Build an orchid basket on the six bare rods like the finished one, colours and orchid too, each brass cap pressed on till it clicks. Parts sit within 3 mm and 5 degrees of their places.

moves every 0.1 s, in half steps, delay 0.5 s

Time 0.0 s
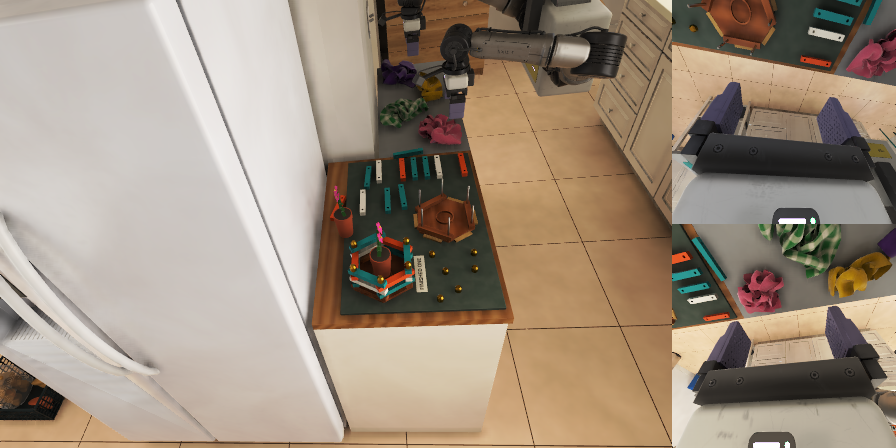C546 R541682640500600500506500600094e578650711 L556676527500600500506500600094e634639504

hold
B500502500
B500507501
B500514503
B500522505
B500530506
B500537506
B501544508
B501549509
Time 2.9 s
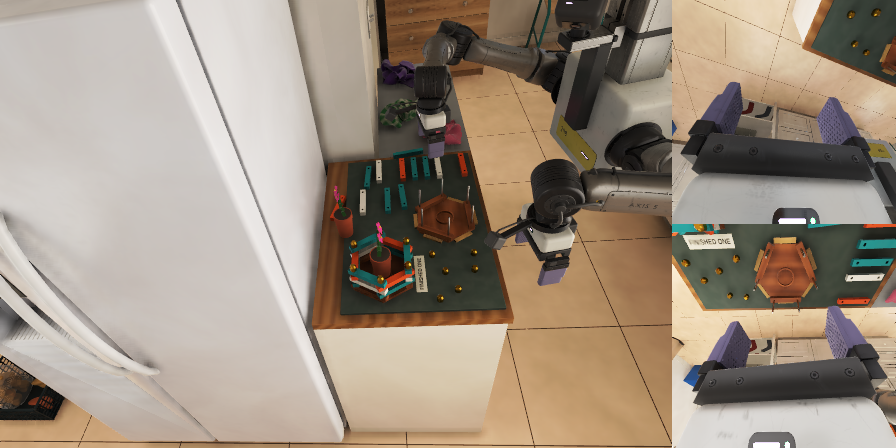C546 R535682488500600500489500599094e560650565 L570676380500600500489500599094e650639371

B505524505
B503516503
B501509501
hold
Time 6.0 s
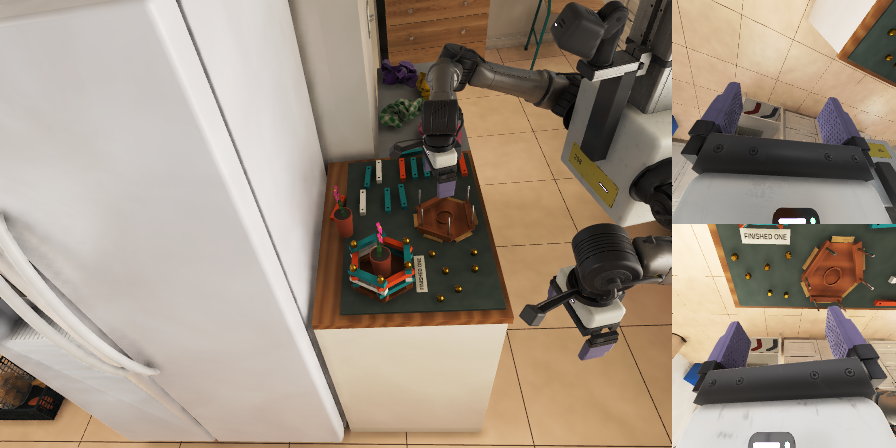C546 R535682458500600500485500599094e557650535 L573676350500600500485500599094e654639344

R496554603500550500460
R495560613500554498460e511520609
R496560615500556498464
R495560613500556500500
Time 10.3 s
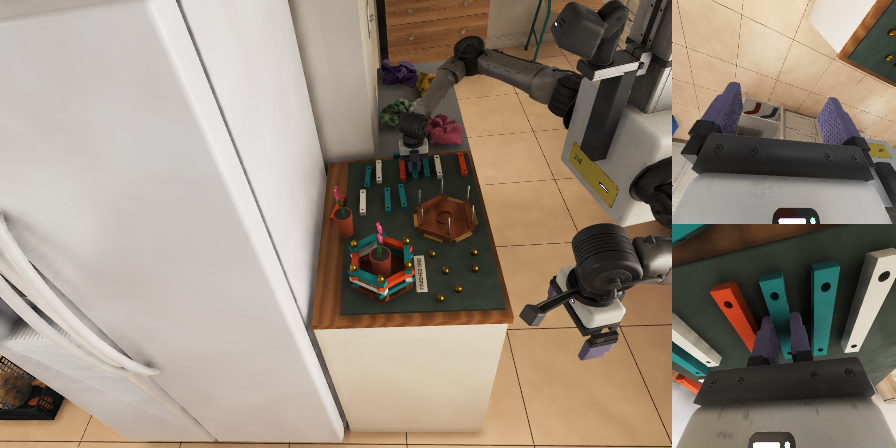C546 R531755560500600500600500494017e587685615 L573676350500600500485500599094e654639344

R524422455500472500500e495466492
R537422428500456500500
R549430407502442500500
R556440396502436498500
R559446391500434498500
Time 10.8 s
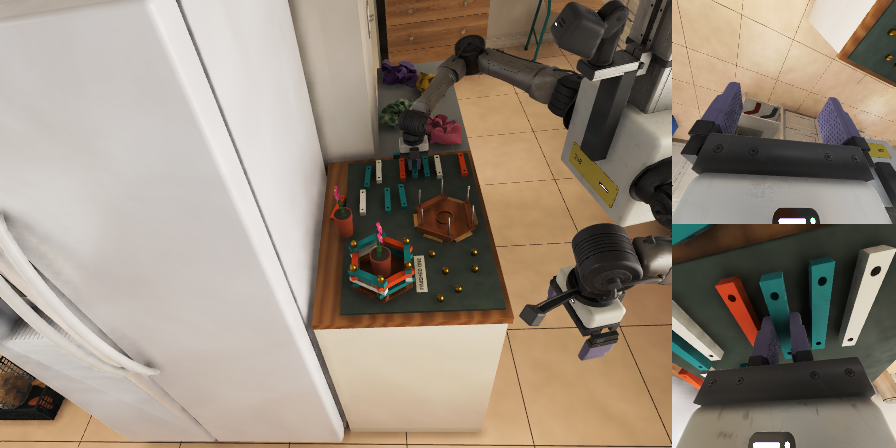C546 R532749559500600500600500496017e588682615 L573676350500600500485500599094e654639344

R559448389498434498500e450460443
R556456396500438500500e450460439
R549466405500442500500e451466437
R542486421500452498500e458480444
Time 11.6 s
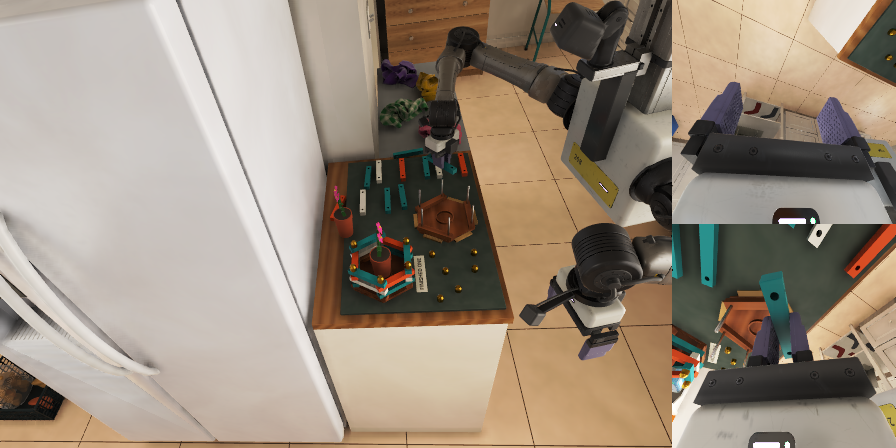C546 R551724522499600501573500568017e572668598 L573676350500600500485500599094e654639344

R498514500
hold
R500502500
hold
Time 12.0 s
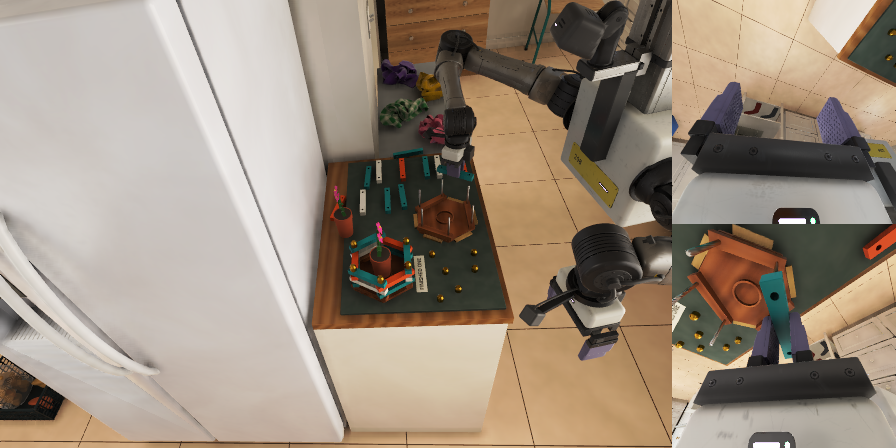C546 R557725511500600500556500583017e568667592 L573676350500600500485500599094e654639344

hold
hold
R500508502
R500516502498502500500
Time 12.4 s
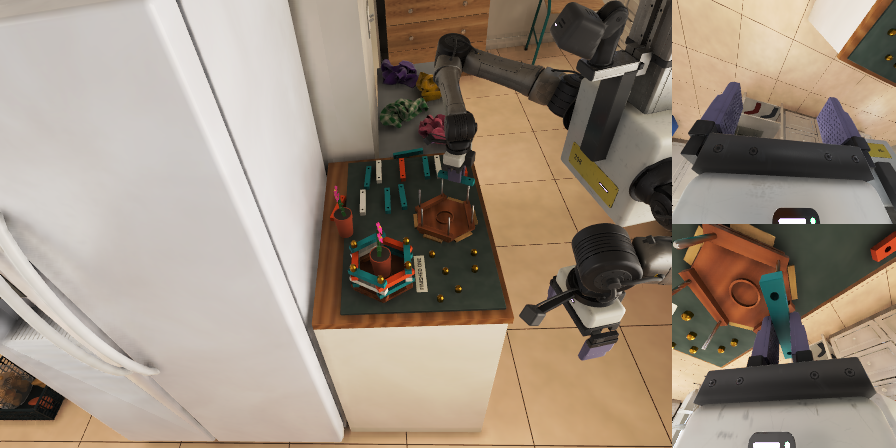C546 R557728511500600500554500584017e566669591 L573676350500600500485500599094e654639344

R500526500
R498534500
R500550500
R500562500e491526495
R500566500
R500558500
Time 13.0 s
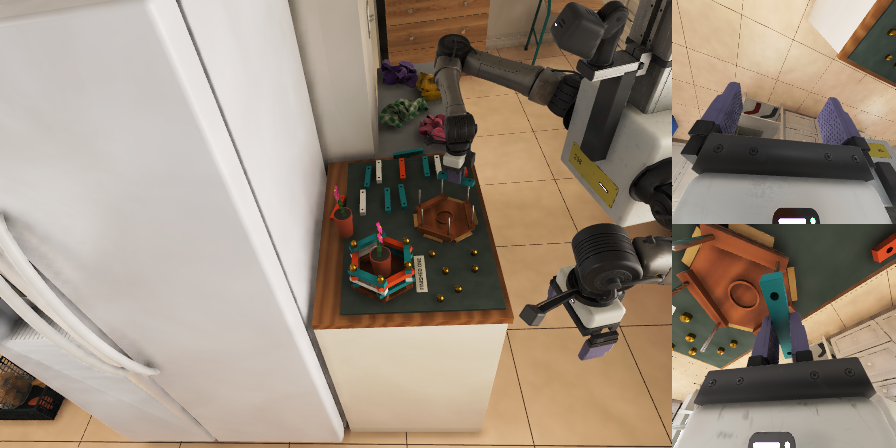C546 R557730511500600500555500583017e566671591 L573676350500600500485500599094e654639344

R502544500
R500528500
R500512500
hold
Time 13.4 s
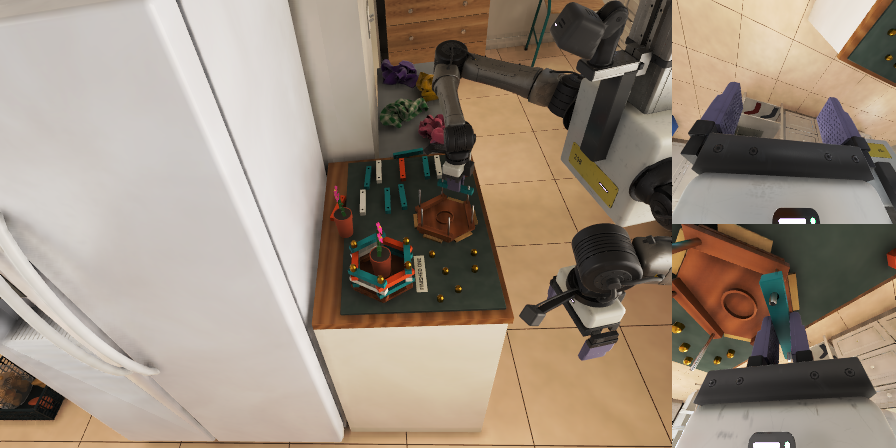C546 R557741511500600500555500583017e565676590 L573676350500600500485500599094e654640344

hold
R500502500500500500510
hold
hold
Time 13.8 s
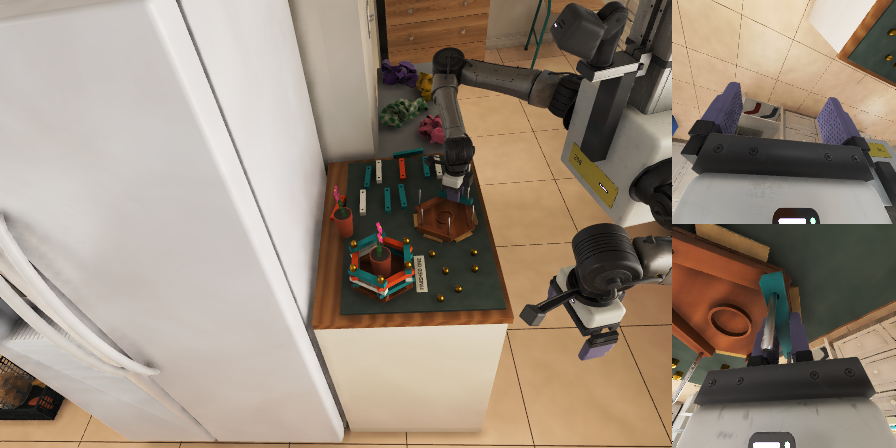C546 R557749511500600500555500583017e564680589 L573676350500600500485500599094e654639344

hold
hold
hold
R500490500
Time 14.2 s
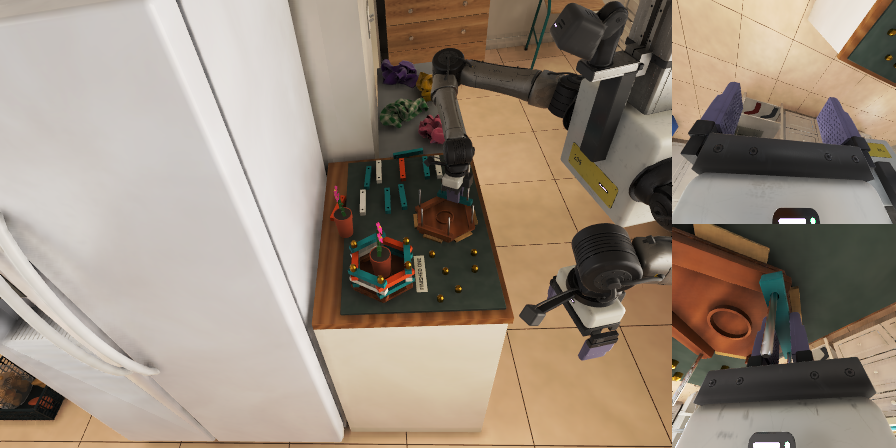C546 R557749511500600500555500583021e564680589 L573676350500600500485500599094e654639344

R500478500
R487462507500506500500
R466448522500516500500
R436448543500530500500e525474530
R408464560500542500500e528480535
R391482571500552500500
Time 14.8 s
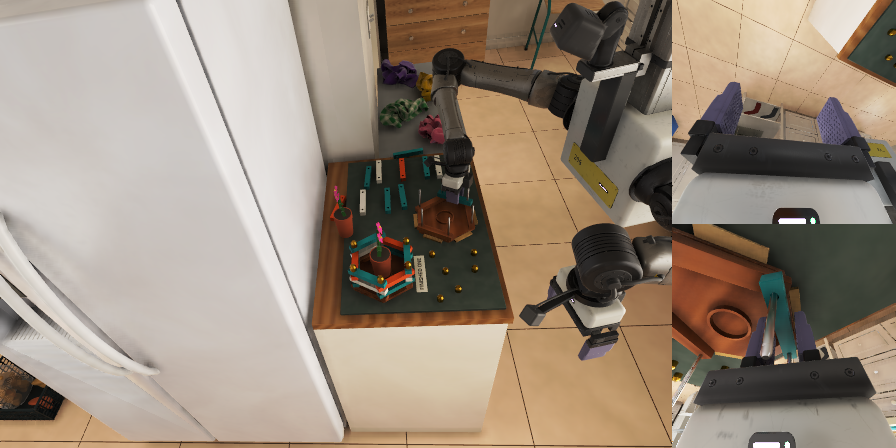C546 R557749511500600500555500583027e564680589 L573676350500600500485500599094e654640344

R385494576500556500500
R383500576502556500500
R381500576502556500500
R383500576500556500500
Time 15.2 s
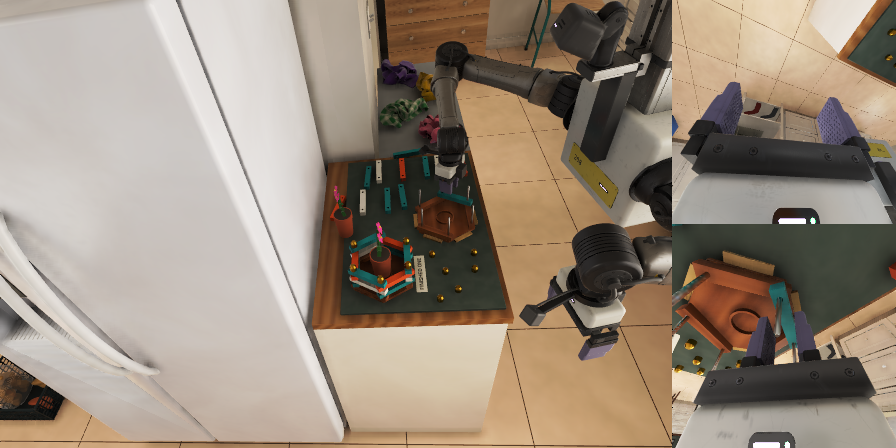C546 R551740515500600500564500577027e567675594 L573676350500600500485500599094e654639344

R385502576500554502500
R389508572500552502500e477508472
R396512565500548502500e470510463
R415524555502540502500e472514463
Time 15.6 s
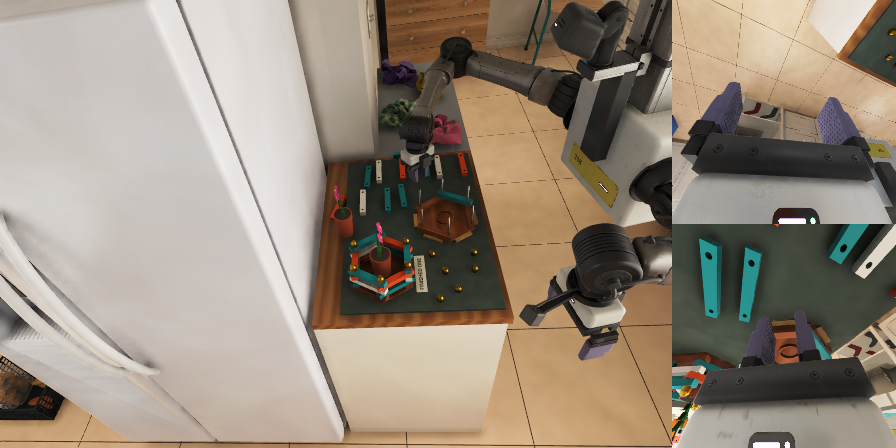C546 R524737532500600500590500543027e570676598 L573676350500600500485500599094e654639344

R438540540502530502500
R462544522500518500500
R483540508500508500500
R496526500
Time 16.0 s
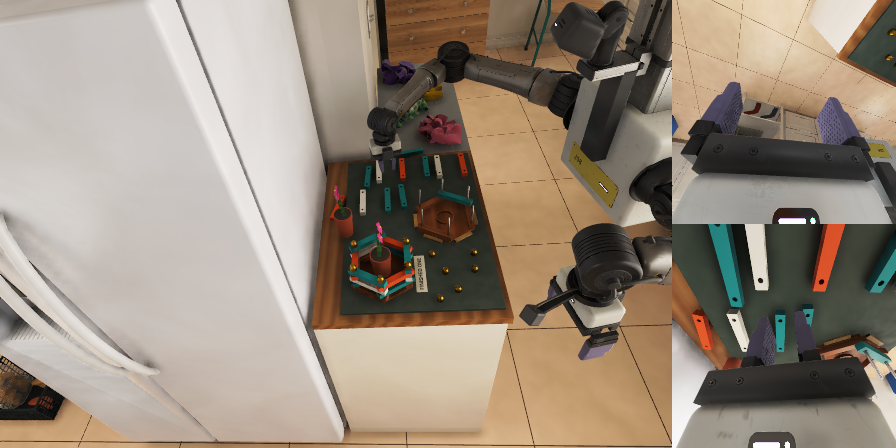C546 R501738548500600499600500506027e566678593 L573676350500600500485500599094e654639344

hold
hold
hold
R500510500
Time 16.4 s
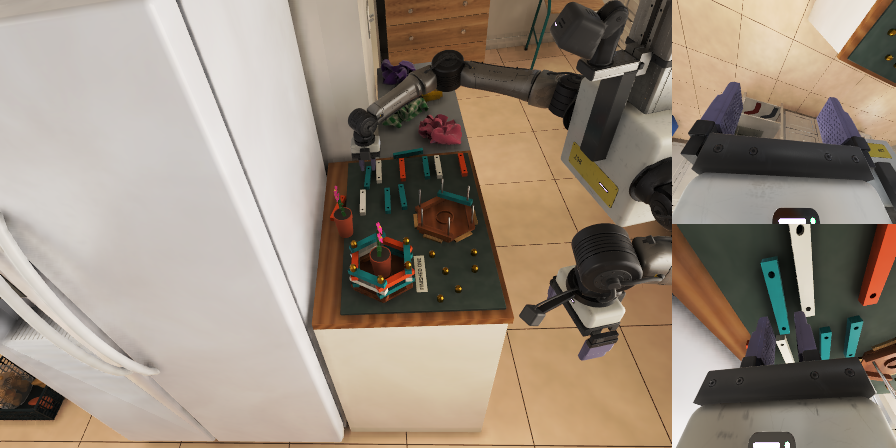C546 R490745555501600499599499487027e562683588 L573676350500600500485500599094e654639344

R498520502
R498530502
R498532500
R500528500
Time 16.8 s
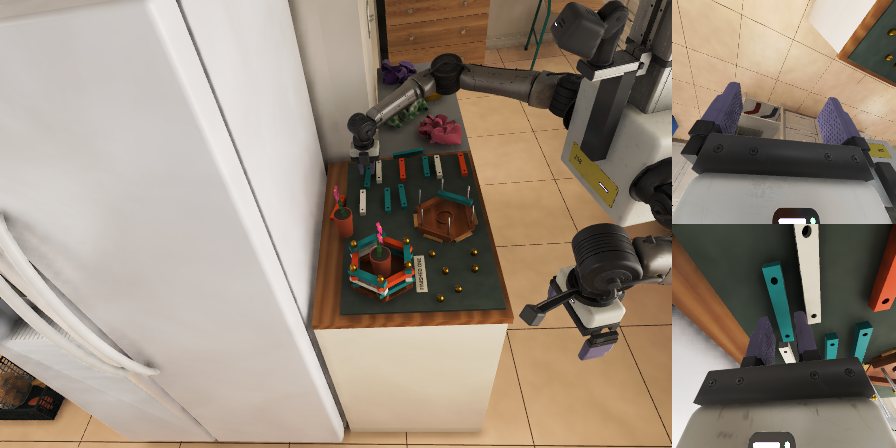C546 R490747555500600500599500487027e562683588 L573676350500600500485500599094e654639344

R500522500
hold
hold
R500500500
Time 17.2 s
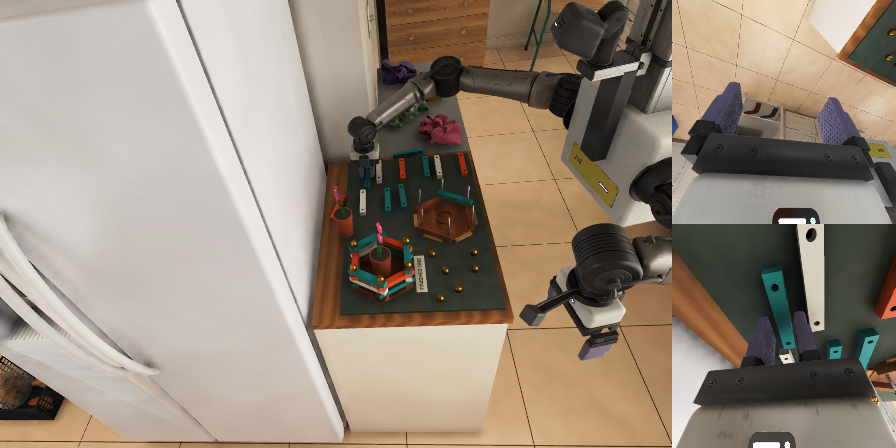C546 R489752555500600500599500487027e562685587 L573676350500600500485500599094e654639344

hold
R500500500500500500484
R500500500
hold
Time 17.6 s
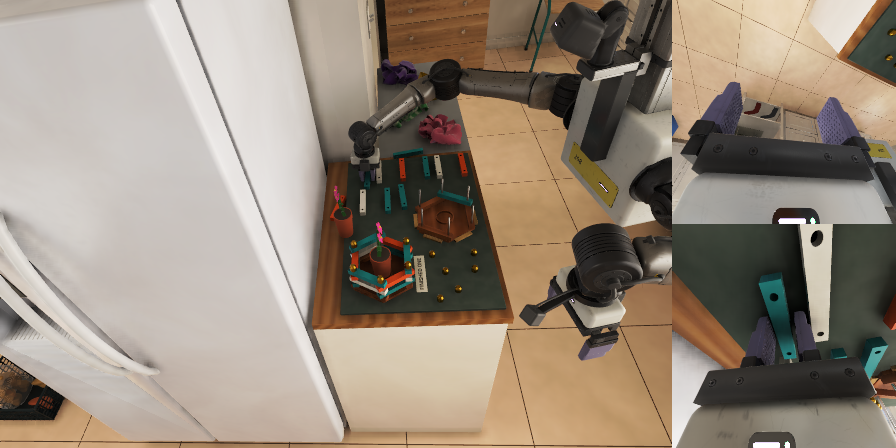C546 R489755555500600500599500487027e562688587 L573676350500600500485500599094e654639344

hold
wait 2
R500498500
R500488500500500500493
R502472498500500500504
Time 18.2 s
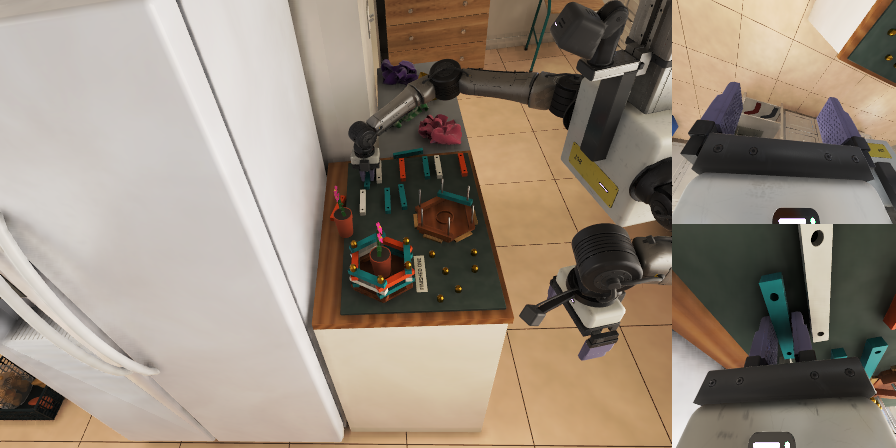C546 R489755555500600500599500487018e562688587 L573676350500600500485500599094e654639344

R509446487
R519428472
R537426444500498500500
R554434418
R564444401500496500500e504456496
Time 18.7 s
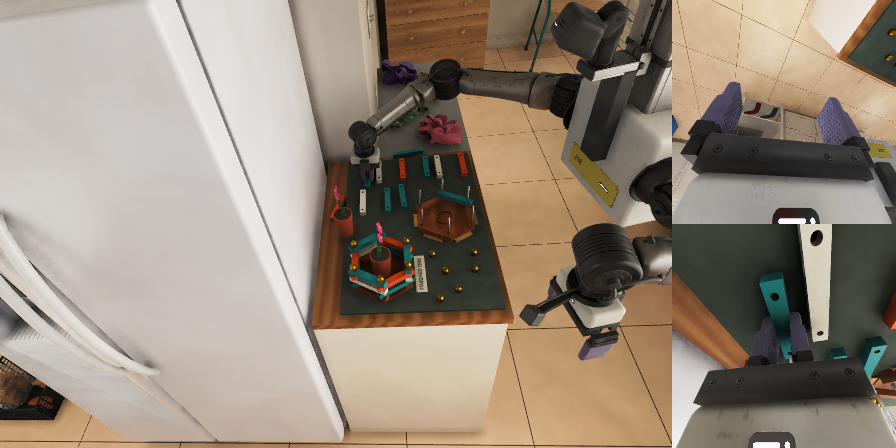C546 R489754555500600500599500487017e562686587 L573676350500600500485500599094e654639344

R568452397
R570458396500496498500
R570460396500496498500
R570458396500496498500
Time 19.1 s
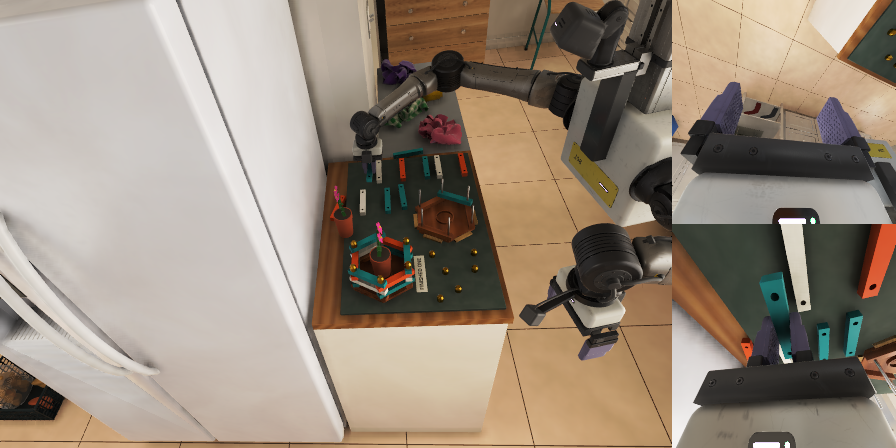C546 R495740547500600500599500488017e564679589 L573676350500600500485500599094e654639344

R568460399500496500500
R565468403500496500500e483470453
R559480410e483476451
R547502429498498498500e483488455
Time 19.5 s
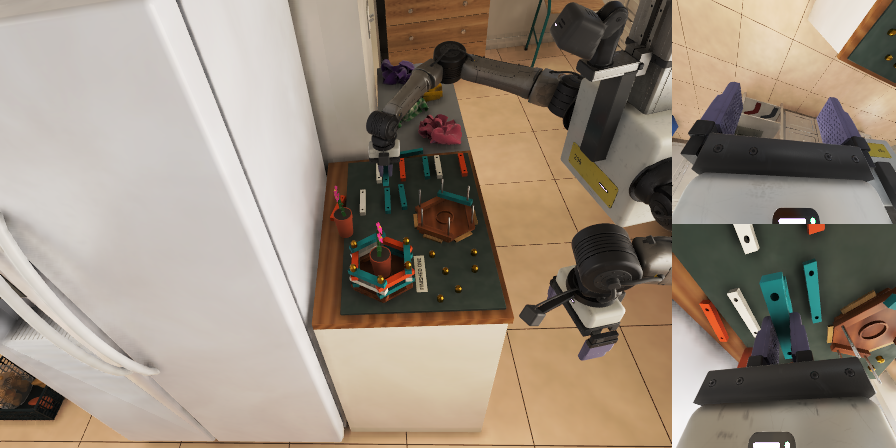C546 R509730526500600500600500490017e563671586 L573676350500600500485500599094e654639344

R535522448498498498500
R519528474
R507526489
R500516500
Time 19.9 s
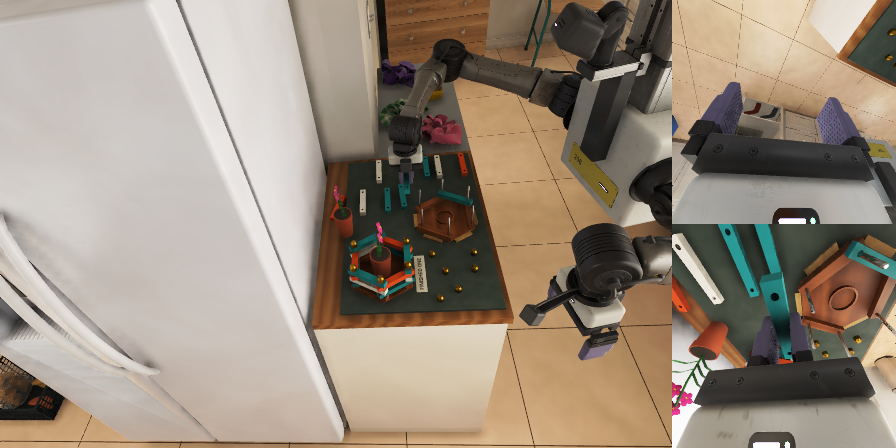C546 R523723506499600501600501493017e559666576 L573676350500600500485500599094e654639344

R498510500
R498504500
hold
hold
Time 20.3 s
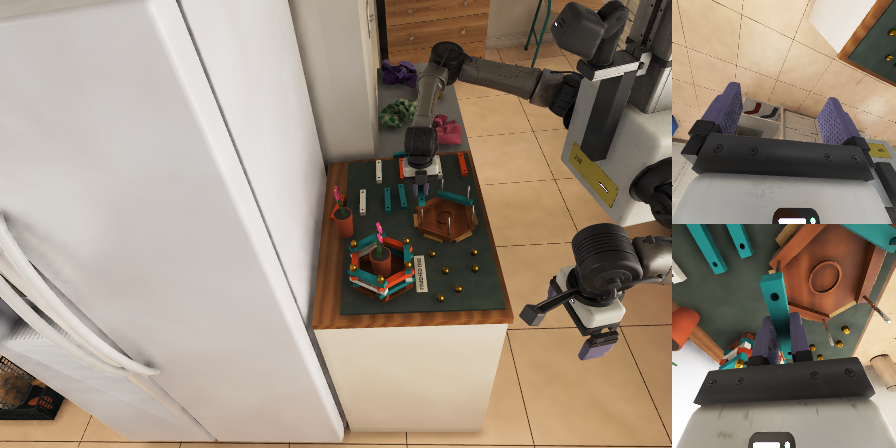C546 R529726497500600500600500494017e557667572 L573676350500600500485500599094e654639344

R500508502
R498516502
R500526500
R500534498
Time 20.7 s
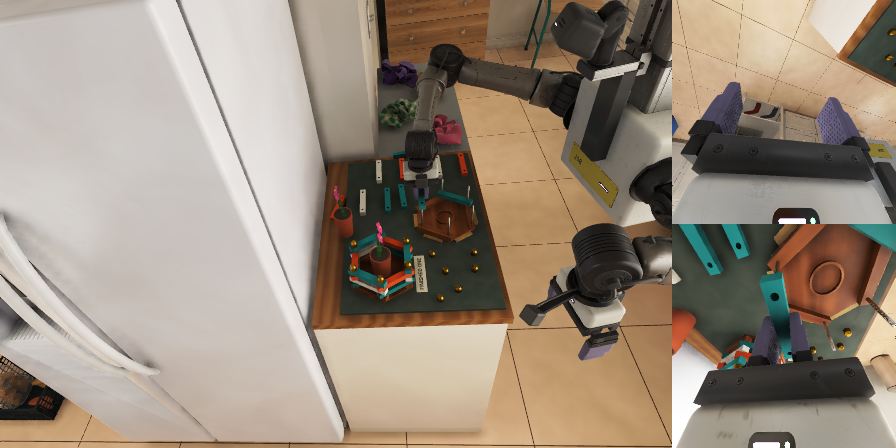C546 R529728497500600500600500494017e557668572 L573676350500600500485500599094e654639344

R500550500
R500562502
R500564500
R500558500
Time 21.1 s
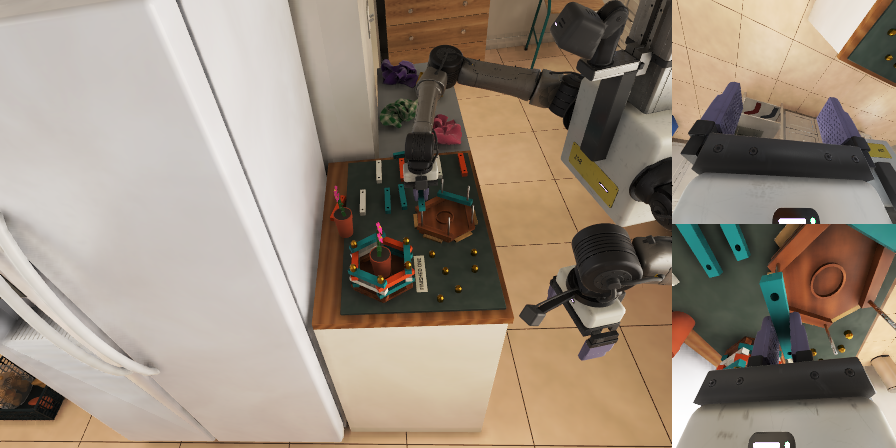C546 R528731497500600500600500494017e557669572 L573676350500600500485500599094e654639344

R500544500
R500528500
R500512500
hold
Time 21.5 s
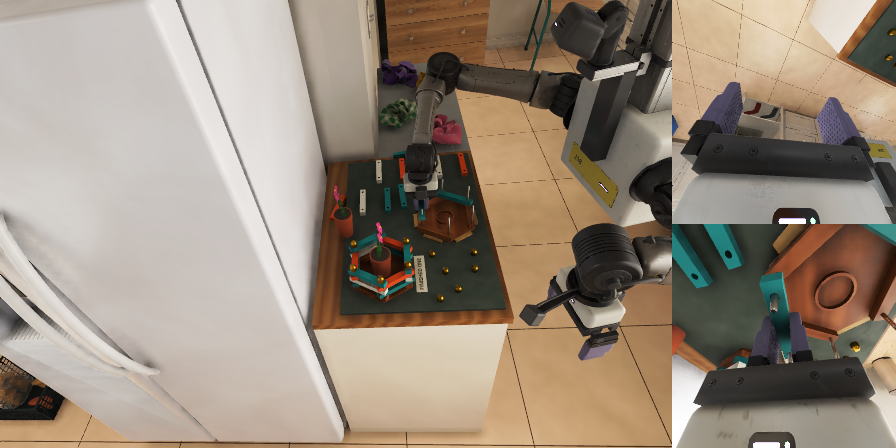C546 R529743497500600500600500494017e555675571 L573676350500600500485500599094e654639344

R500502500
hold
R500502500500498500516
hold
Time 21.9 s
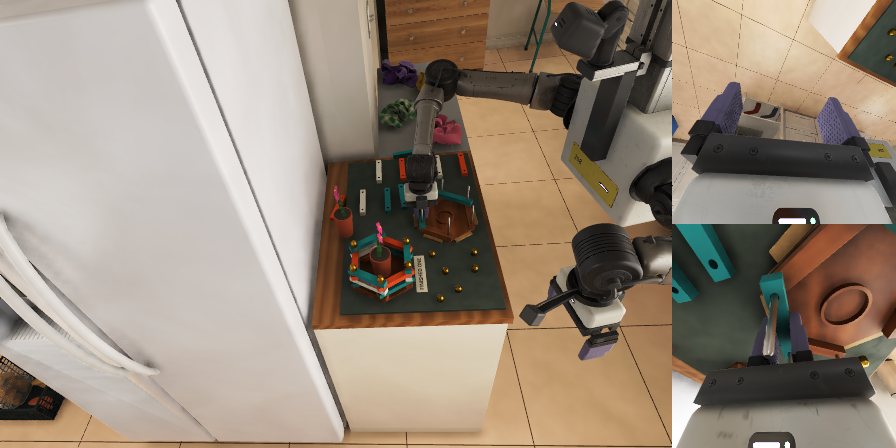C546 R529749497500600500600500494017e555679570 L573676350500600500485500599094e654639344

hold
hold
hold
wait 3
R500498500
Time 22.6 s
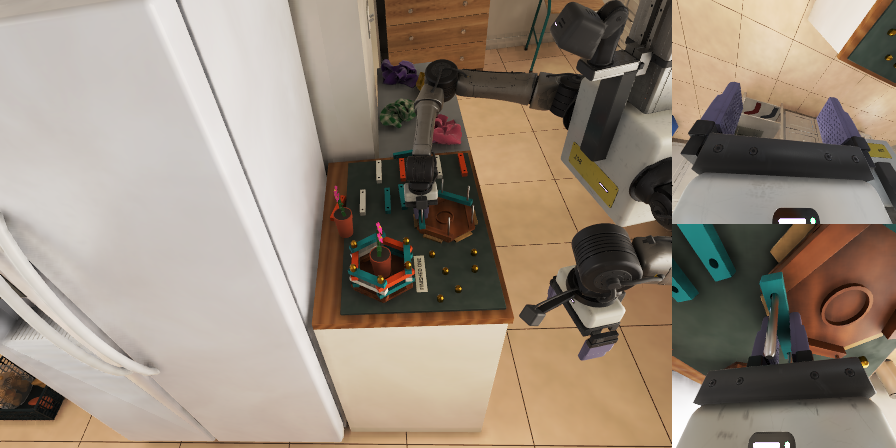C546 R528749497500600500600500495017e555679570 L573676350500600500485500599094e654639344

R500486500
R500468500e504474502
R498436504
R493410513
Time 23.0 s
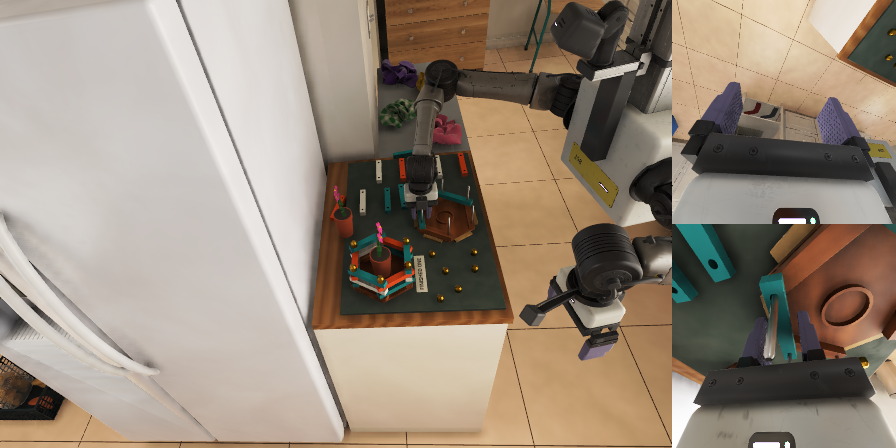C546 R529750497500600500600500495033e555679570 L573676350500600500485500599094e654639344

R482400542500498500500
R471412571502496500500
R462450598502494500500
R459496607500492500500
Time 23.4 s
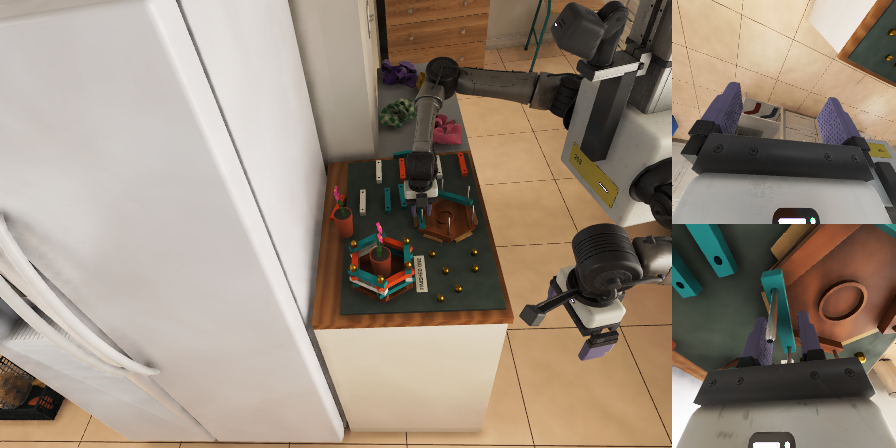C546 R529743497500600500600500495033e555675571 L573676350500600500485500599094e654640344

R465548594500494500500e524528554
R475578567500496500500e511536533
R486586538e501536514
R494578517
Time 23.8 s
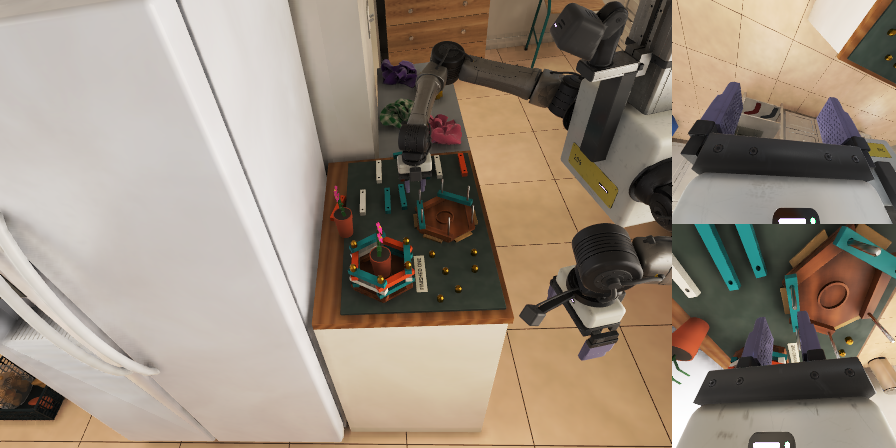C546 R523726510500600500600500498033e561668581 L573676350500600500485500599094e654640344

R498556504
R500536500
R500516500
hold
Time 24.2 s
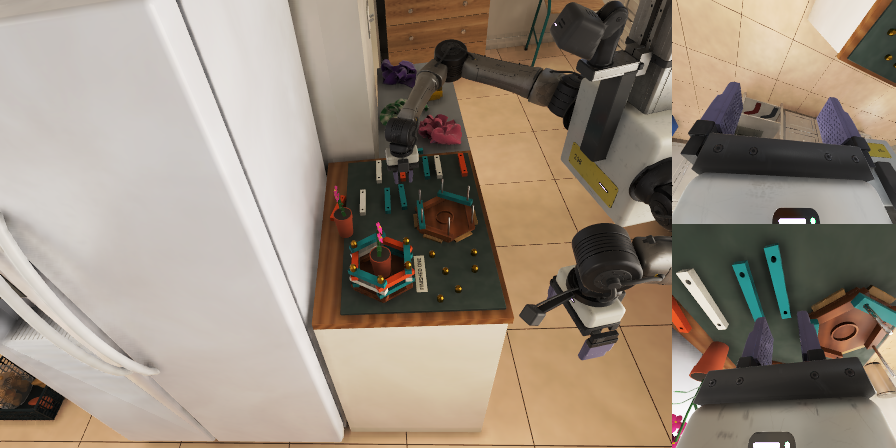C546 R517739525500600500600500501033e564675590 L573676350500600500485500599094e654639344

hold
hold
hold
R498508500
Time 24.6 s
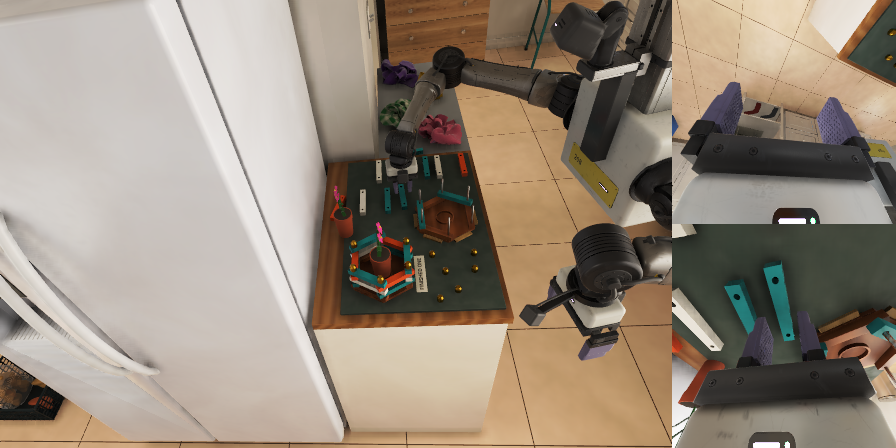C546 R517747526500600500600500501033e564679589 L573676350500600500485500599094e654639344

R498520500
R498530500
R500534500
R500528500
R500520500
R500510500
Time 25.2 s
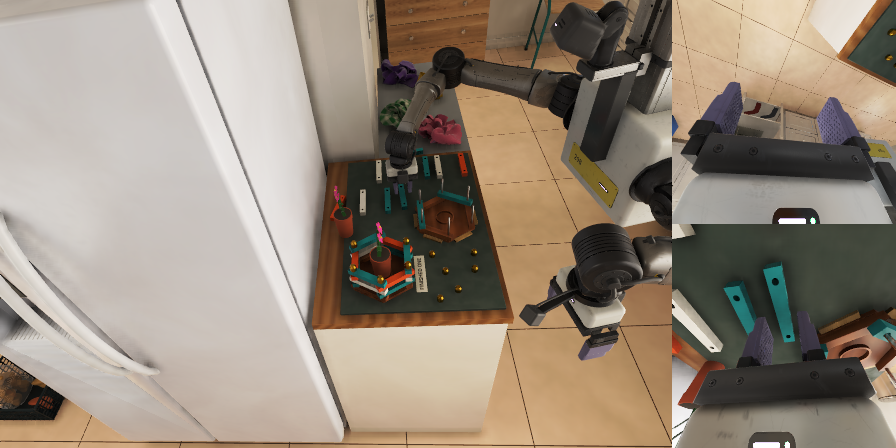C546 R517748526500600500600500501033e563680589 L573676350500600500485500599094e654639344

hold
hold
R498500500500498500478
hold
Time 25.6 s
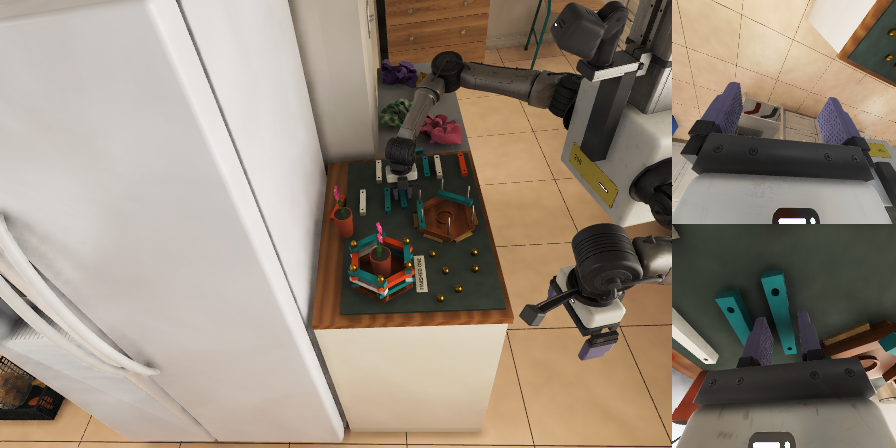C546 R517754526500600500600500501033e563683588 L573676350500600500485500599094e654639344

R500500500500500500500
hold
hold
hold
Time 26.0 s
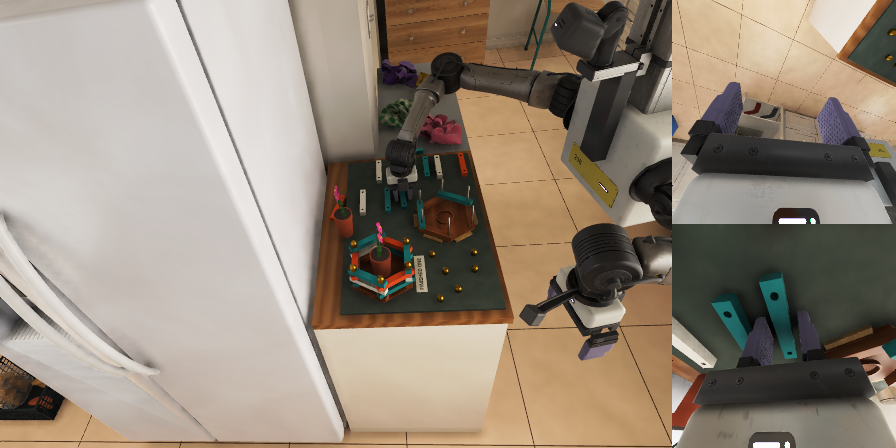C546 R517755526500600500600500501033e563683588 L573676350500600500485500599094e654639344

R500498500
R500486500500500500493
R500470500500500500504
R502442498500502500500
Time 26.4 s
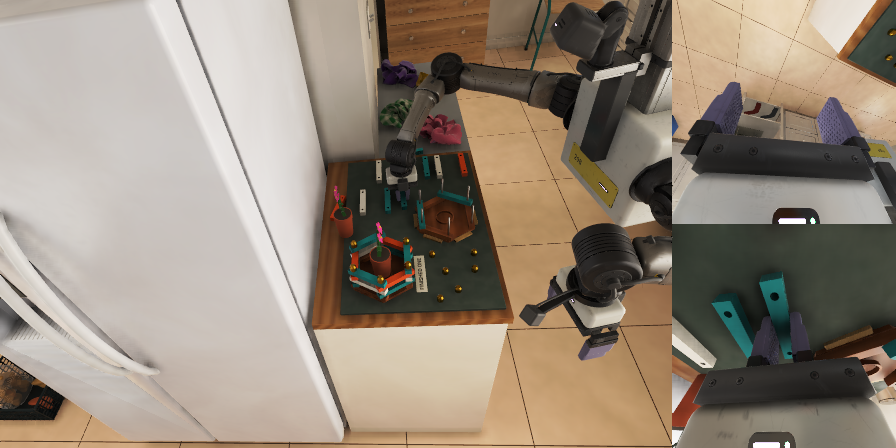C546 R517755526500600500600500501017e563683588 L573676350500600500485500599094e654639344

R507418493500506500500
R520400476500516500500e506446497
R536398456500530498500
R555414430500546498500
R570436415500558500500
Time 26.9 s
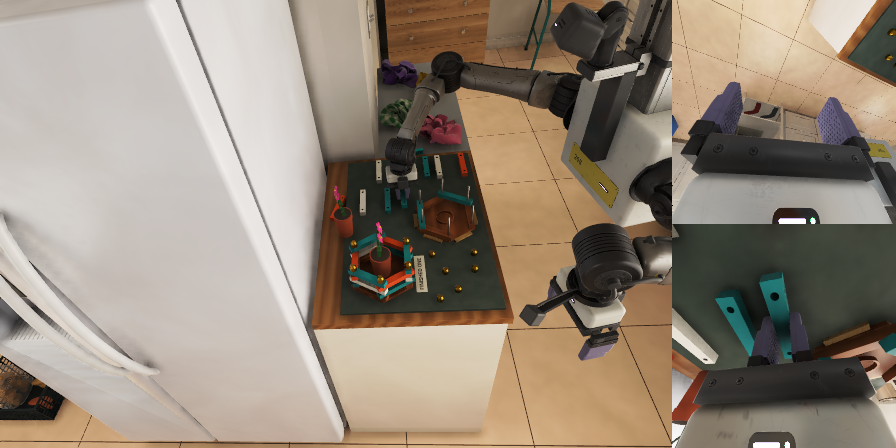C546 R517751526500600500600500501017e563680589 L573676350500600500485500599094e654639344

R579458406502564500500
R581470403500566500500e482456438
R578478402500568498500e481456432
R577480406498566498500
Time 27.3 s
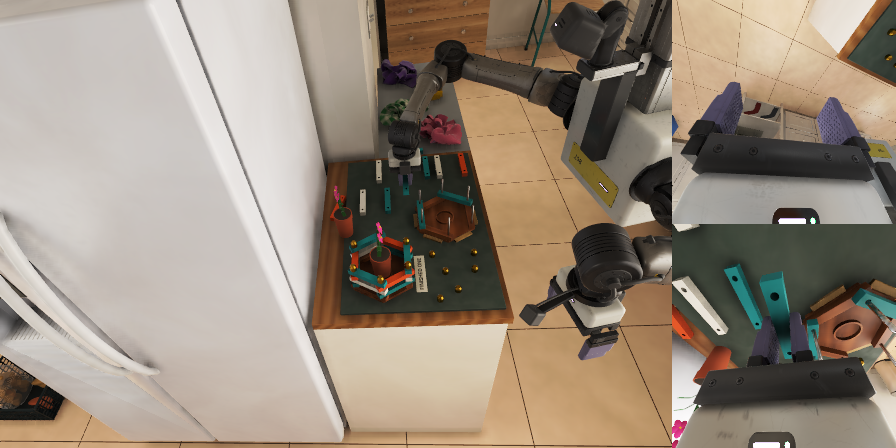C546 R521733521500600500599500490017e564672589 L573676350500600500485500599094e654639344

R570488415498560500500
R561502425500552500500
R546516443500540500500
R532528461500528500500
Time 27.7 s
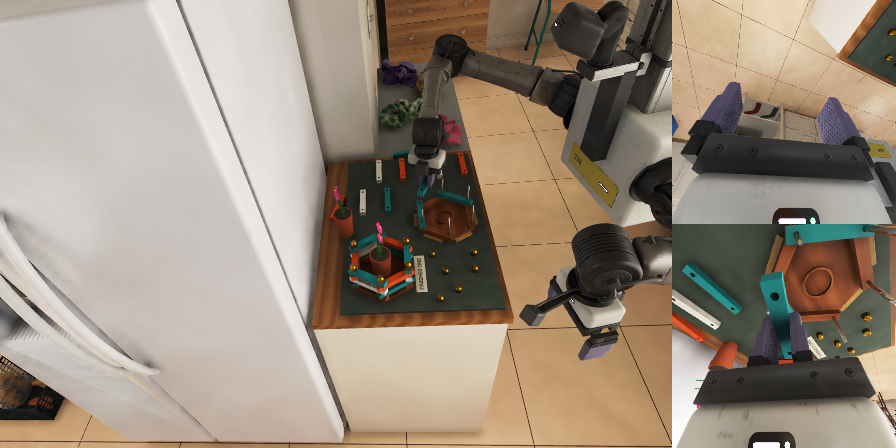C546 R536723502499600501586501449017e561663579 L573676350500600500485500599094e654639344

R516532482500516500500
R505526493
R500518500
R500510500
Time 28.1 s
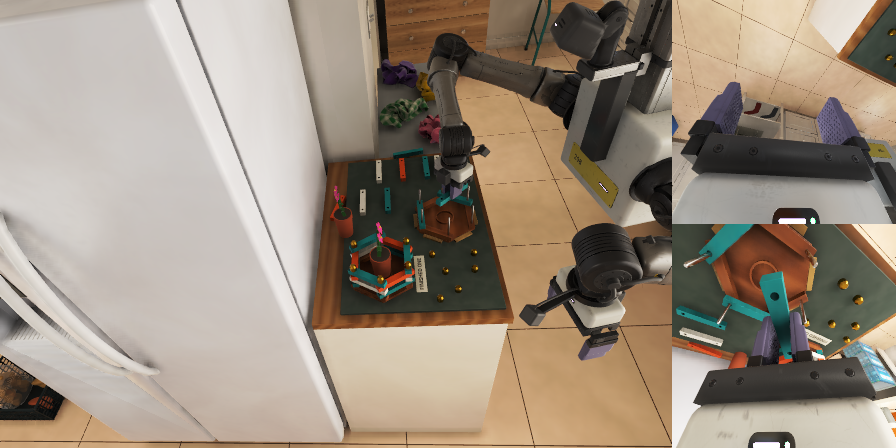C546 R552721483500600501554501416017e557656561 L573676350500600500485500599094e654639344

hold
hold
hold
R500508500
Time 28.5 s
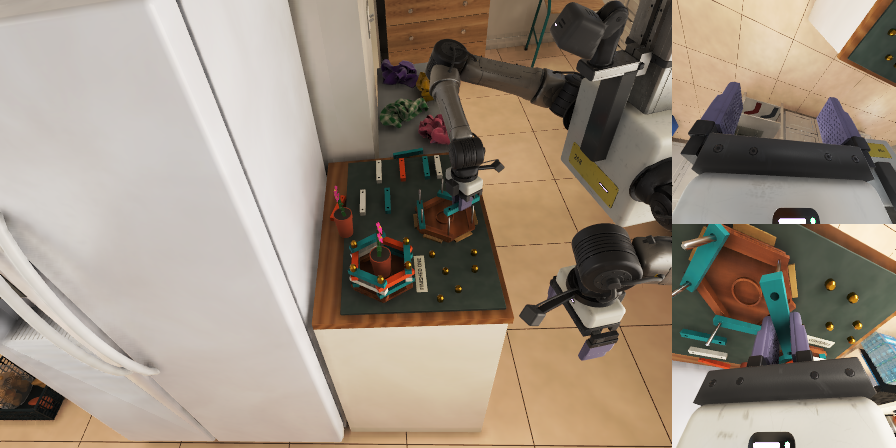C546 R555727479500600501545501411017e556659557 L573676350500600500485500599094e654639344

R498516500
R500526500498500498500e498506496
R500532500e495512494
R500548500500500500500
R500562500
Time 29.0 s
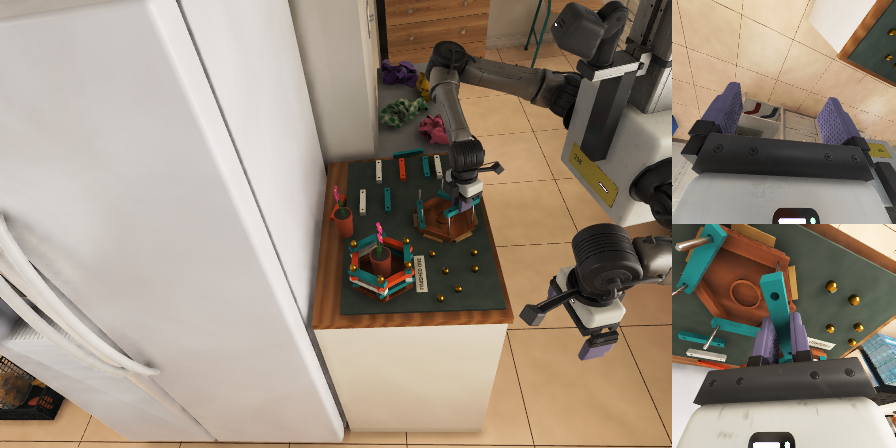C546 R555728479500600501545501411017e555659557 L573676350500600500485500599094e654639344

R500568500
R500562500
R500548500
R500530500
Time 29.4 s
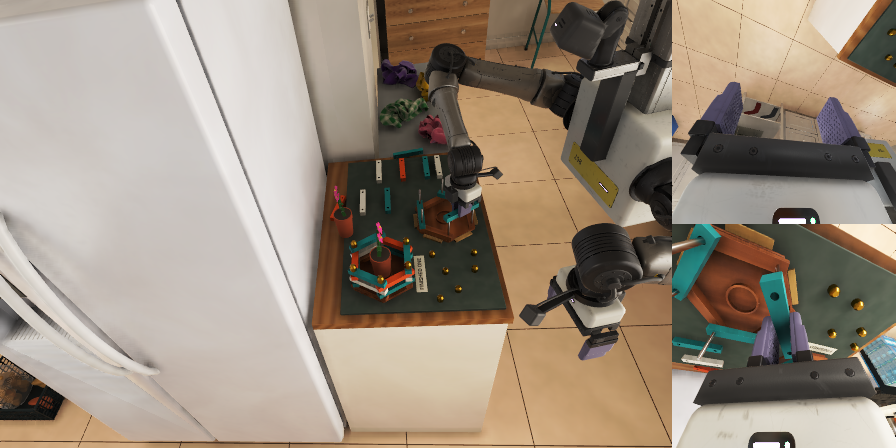C546 R555735479500600500545500411017e554662556 L573676350500600500485500599094e654639344

hold
R500504500
R500502500
hold
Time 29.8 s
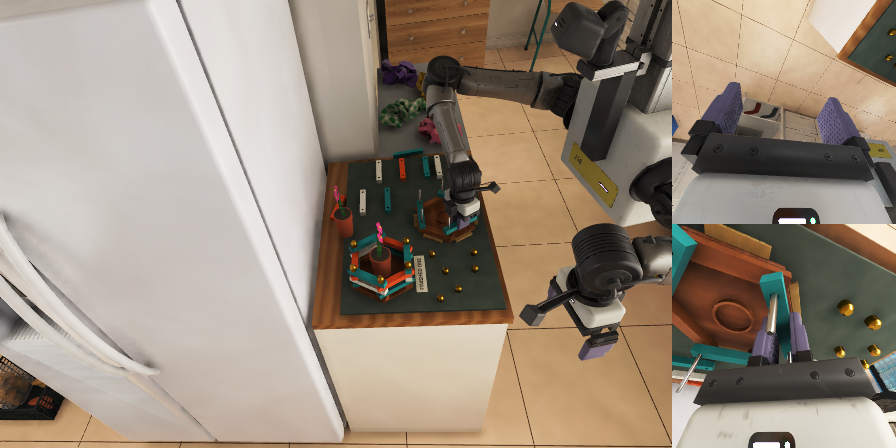C546 R555748479500600500545500411017e552670554 L573676350500600500485500599094e654639344

R500502500500500500513
hold
hold
hold
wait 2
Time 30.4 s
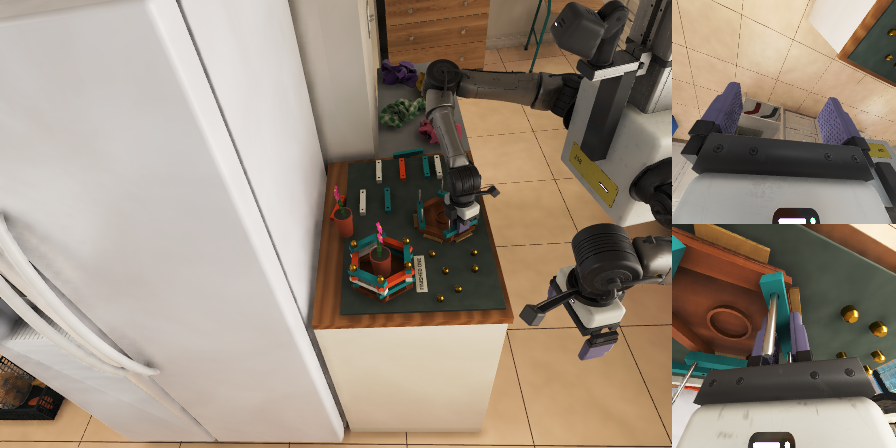C546 R555749479500600500545500411017e552671554 L573676350500600500485500599094e654639344

R500496500
R500486500
R500472504
R498452520500494500500
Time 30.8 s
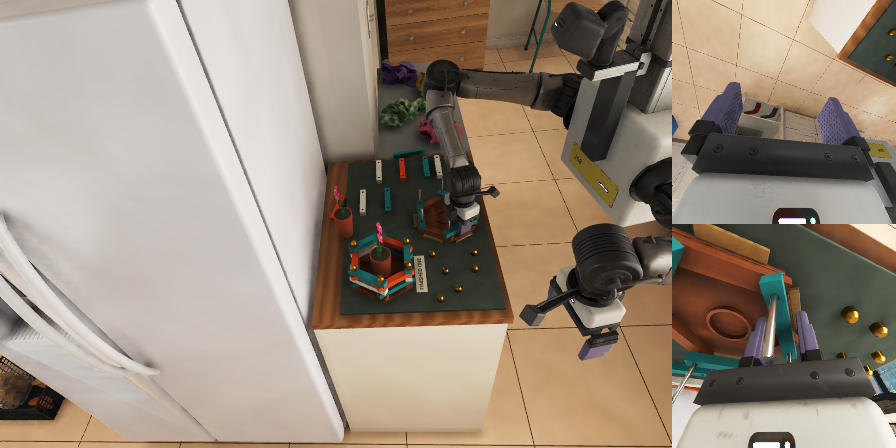C546 R555750479500600500545500411030e552671554 L573676350500600500485500599094e654639344

R498438542500484500500
R496436575500472500500e531462583
R496444603500462500500e543470610
R496456621500456500500e555484625
R497464627502452500500
